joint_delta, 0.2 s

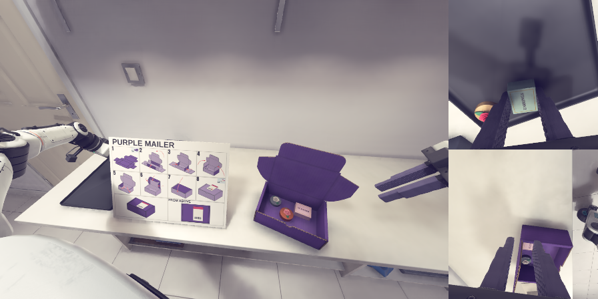R joints 81 39 -65 56 99 -95 -72, 590 -257 190, 0 44 -90, -100 1 1, 30. L joints 75 74 -110 34 136 -53 -52, 433 748 21, 38 1 -93, -4 100 0, 39. Torso joints 373. Base. Head 26 38. Camera 147 38 555, 71 35 -62, 44 -90 0

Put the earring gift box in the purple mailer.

L506504499507493500505488 B500500500
